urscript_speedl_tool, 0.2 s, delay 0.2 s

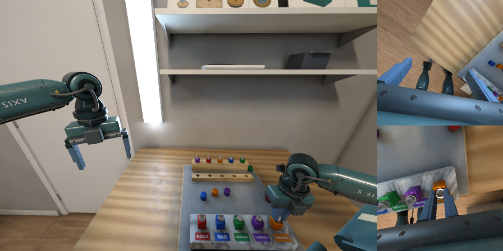R 302 446 264, 0 100 0, 100 0 -1, 15. L -246 241 304, 0 100 0, 91 0 41, 110. Base. Camera 546, 0 40 92, 100 0 0

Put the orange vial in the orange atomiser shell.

speedl(in_tool([0.000, 0.000, 0.002, 0.00, 0.02, 0.00]), a=5) # right
rq_move(162) # right
speedl(in_tool([0.000, 0.000, 0.000, 0.00, 0.00, 0.00]), a=5) # left
rq_move(0) # left
set_base([0.000, 0.000, 0.00])
